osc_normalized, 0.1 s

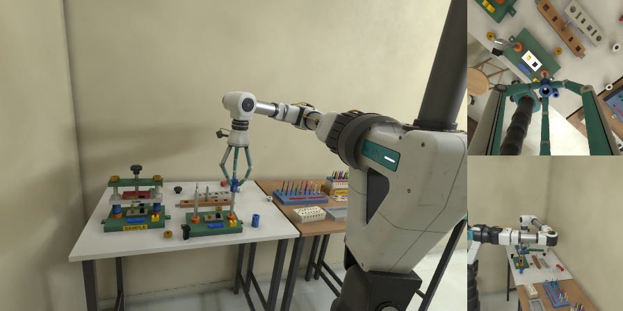R 337 -367 181, -1 -1 -100, -81 -59 1, 22, tips 0 -17 199, 15 9 199, -15 9 199. Base. Camera 321 417 515, 3 -96 -28, -99 -7 10

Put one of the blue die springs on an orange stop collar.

[0.000, 0.000, 0.000, 0.000, 0.000, 0.000, 0.91, 0.000, 0.000, 0.000, 0.000, 0.000, 0.000, 0.000, 0.000, 0.000, 0.000, 0.000, 0.000]
